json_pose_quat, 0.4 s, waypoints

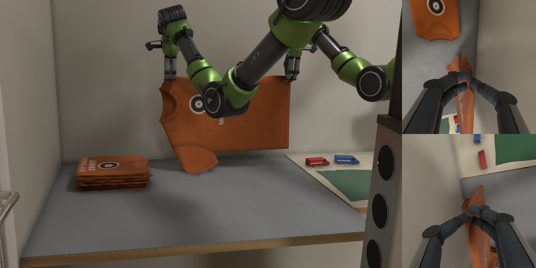R 722 125 1144, 25 5 -97, -96 -10 -25, 0, tips 0 -5 142, 12 7 144, -12 8 145. L 645 560 1144, 25 5 -97, 96 10 26, 0, tips 0 8 142, 12 -8 145, -12 -7 144. Base. Camera -813 463 1307, 97 -1 -24, -1 -100 2
{"right": {"position": [0.722, 0.125, 1.144], "rotation": [0.101, -0.738, 0.662, -0.079], "gripper": 0.000, "thumb": [0.000, -0.005, 0.142], "index": [0.012, 0.007, 0.144], "middle": [-0.012, 0.008, 0.145]}, "left": {"position": [0.645, 0.560, 1.144], "rotation": [0.079, 0.663, 0.737, 0.102], "gripper": 0.000, "thumb": [0.000, 0.008, 0.142], "index": [0.012, -0.008, 0.145], "middle": [-0.012, -0.007, 0.144]}, "base": [0.000, 0.000, 0.000]}

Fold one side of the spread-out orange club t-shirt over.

{"right": {"position": [0.756, 0.131, 1.186], "rotation": [0.133, -0.734, 0.659, -0.101], "thumb": [0.000, 0.011, 0.133], "index": [0.012, -0.007, 0.138], "middle": [-0.012, -0.007, 0.137]}, "left": {"position": [0.680, 0.566, 1.185], "rotation": [0.101, 0.659, 0.733, 0.134], "thumb": [0.000, -0.010, 0.133], "index": [0.012, 0.006, 0.138], "middle": [-0.012, 0.007, 0.137]}}
